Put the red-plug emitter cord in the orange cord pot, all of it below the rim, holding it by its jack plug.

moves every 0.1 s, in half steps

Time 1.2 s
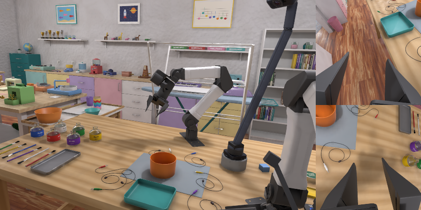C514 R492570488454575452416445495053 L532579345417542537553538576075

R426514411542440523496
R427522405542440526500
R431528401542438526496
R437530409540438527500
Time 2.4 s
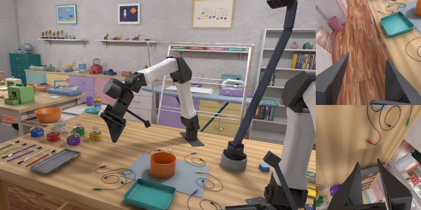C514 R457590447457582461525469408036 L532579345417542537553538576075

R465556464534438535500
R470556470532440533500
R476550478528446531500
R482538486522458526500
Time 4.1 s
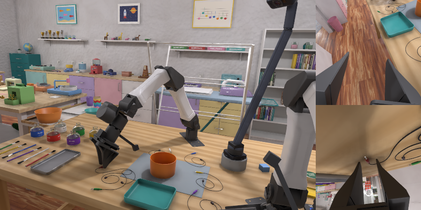C514 R448609438453577457566499425031 L532579345417542537553538576075

hold
R504510499500498497469
hold
hold
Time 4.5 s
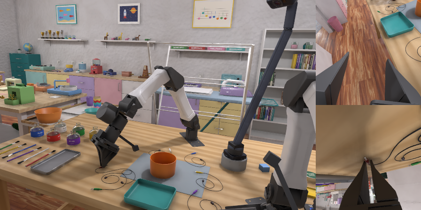C514 R448609438453577456567498426005 L532579345417542537553538576075

hold
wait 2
R503500500
R504488499502498499500
R509464498
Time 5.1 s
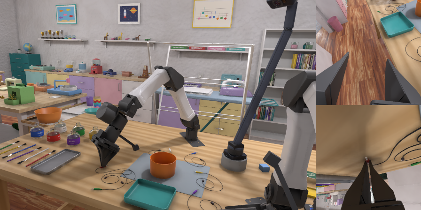C514 R449609438454578457567498426005 L532579345417542537553538576075

R516436491501496502500
R522402483498494504500
R529378476498492504500
R537366473501490502500
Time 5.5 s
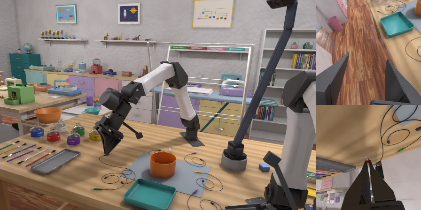C514 R455589434456578455571499429005 L532579345417542537553538576075

R544364469504488499500
R553366468505488496500
R558366467505488496500
R555368467501488502500
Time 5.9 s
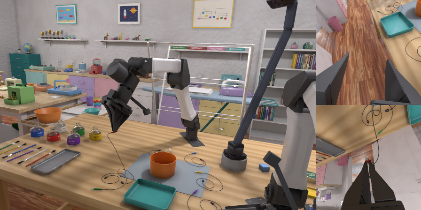C514 R464565428460579454576500435005 L532579345417542537553538576075

R552372469495488506500
R550376473482488513500
R544376475473490520500
R538378481470492523500
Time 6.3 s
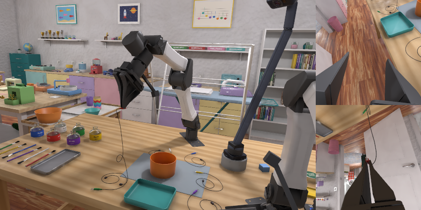C514 R472542422456568441580500440005 L532579345417542537553538576075

R535370486465494526500
R535358496462494529500
R536350508462496529500
R540354517465496524500
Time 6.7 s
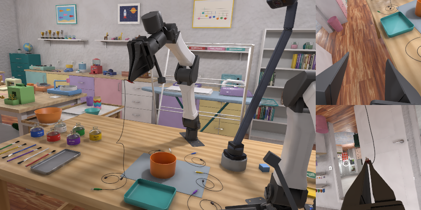C514 R478517422449545426582500443005 L532579345417542537553538576075

R548372524470494520500
R556394531476494515500
R564418539483492510500
R569442543490490507500
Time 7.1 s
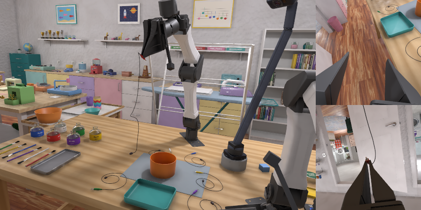C514 R489499428450530419585500447005 L532579345417542537553538576075

R573466548497490502500
R573484545502490499500
R571494542503488498500
R566498538503488498500
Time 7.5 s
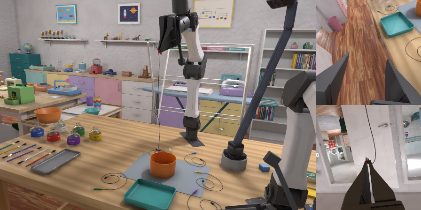C514 R502495436456530416589500454005 L532579345417542537553538576075

R559502536503490498500
R548502531503492500500
R538502524503492500500
R528502517502494499500
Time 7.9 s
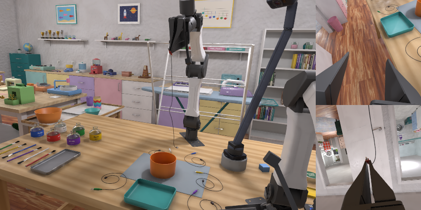C514 R511496441461532414591500459005 L532579345417542537553538576075

R518500511
R510500507500498500500
hold
R504502502
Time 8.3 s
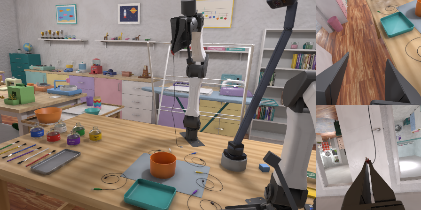C514 R512496442462532413591500460005 L532579345417542537553538576075

hold
hold
hold
hold
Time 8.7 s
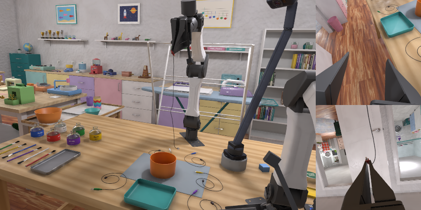C514 R512496442462533413592500460005 L532579345417542537553538576075

hold
hold
hold
hold
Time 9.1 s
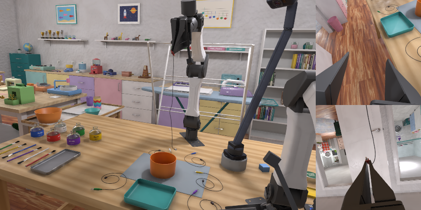C514 R512496442462533413592500460005 L532579345417542537553538576075

hold
hold
hold
hold
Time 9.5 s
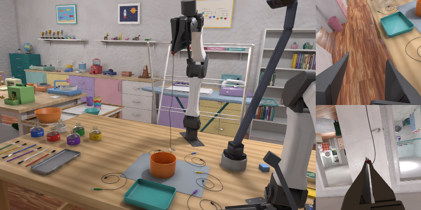C514 R512496442462533413592500460005 L532579345417542537553538576075

hold
hold
hold
hold
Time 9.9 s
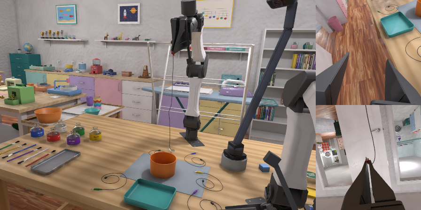C514 R512496442462533413592500460005 L532579345417542537553538576075

hold
hold
hold
hold
hold
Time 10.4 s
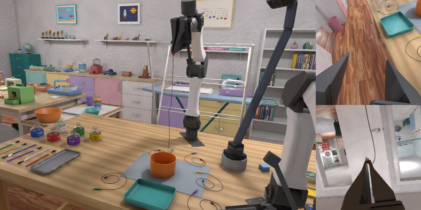C514 R512496442462533413592500460005 L532579345417542537553538576075

hold
hold
hold
hold
hold
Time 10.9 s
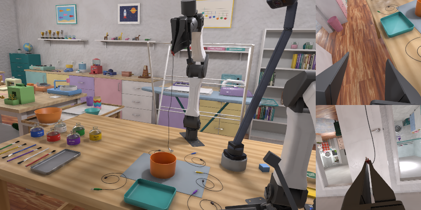C514 R512496442462533413592500460005 L532579345417542537553538576075

hold
hold
hold
hold
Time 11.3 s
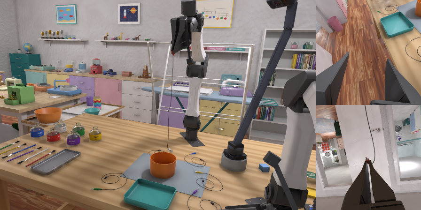C514 R512496442462533413592500460005 L532579345417542537553538576075

hold
hold
hold
hold
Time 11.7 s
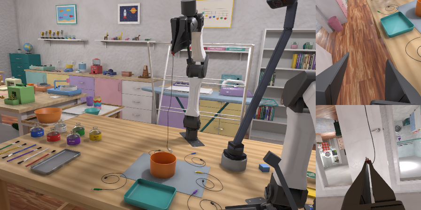C514 R512496442462533413592500460005 L532579345417542537553538576075

hold
R495530504511500494500
R488566507523500490500
R486602511534500485500
